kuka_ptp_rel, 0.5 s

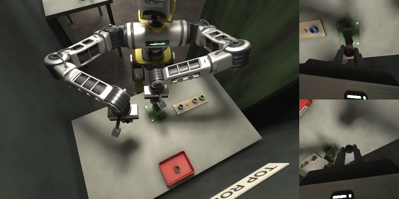R joints 109 38 -96 94 -75 95 -124, 460 -165 194, 0 0 -100, 0 -100 0, 24. L joints 116 9 -107 105 -67 72 -91, 345 -25 130, 0 1 -100, 0 -100 -1, 29. Torso joints 340. Base. Camera 645 -80 793, -42 3 -91, 8 100 0

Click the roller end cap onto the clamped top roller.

R: GRIP(0.0)
L: PTP_REL {A1 -1.60, A2 -0.54, A3 -1.39, A4 0.30, A5 -1.96, A6 -1.61, A7 0.80}
L: GRIP(27.6)
